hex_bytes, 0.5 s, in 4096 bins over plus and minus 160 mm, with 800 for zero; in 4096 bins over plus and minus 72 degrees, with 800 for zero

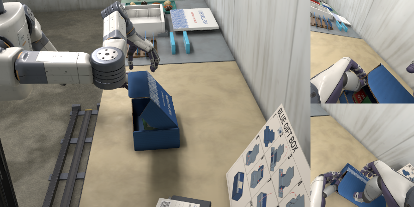R -76 594 1389, -11 99 -1, 99 11 10, 62, tips 15 8 124, 21 85 126, 4 85 125, -13 86 122, -27 88 110. L -75 716 1451, 82 49 -31, -30 -8 -95, 0, tips 16 -38 124, 21 -53 126, 5 -53 126, -12 -46 120, -27 -49 109. Base. Camera 843, -2 48 88, 100 4 0

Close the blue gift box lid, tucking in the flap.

7E67A79B671A80581D5BA8008008008008008008008008008008008008008008007FB8037FF800800800AC67E292081D80C6DA8108006F880F80070280C7FA703805800800800
